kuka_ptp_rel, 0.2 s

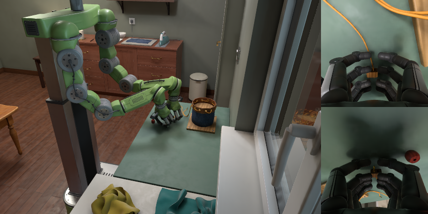R joints -32 0 29 78 46 -115 -80, 469 83 813, 13 24 -96, -88 48 0, 11, tips 19 -14 131, 18 14 130, -18 14 131, -18 -13 131. L joints -7 -3 40 68 49 -134 -152, 504 143 809, 0 0 -100, 87 -49 0, 12, tips 18 14 130, 18 -14 131, -18 -14 131, -18 14 131. Torso joints 708. Base. Camera 758 -1137 1638, -22 84 -49, 97 25 0

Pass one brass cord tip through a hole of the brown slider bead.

R: PTP_REL {A1 -0.79, A2 1.93, A3 0.76, A4 -3.31, A5 0.67, A6 -4.82, A7 3.29}
R: GRIP(11.8)
L: PTP_REL {A1 1.52, A2 0.13, A3 1.71, A4 -2.02, A5 5.09, A6 -2.41, A7 1.14}
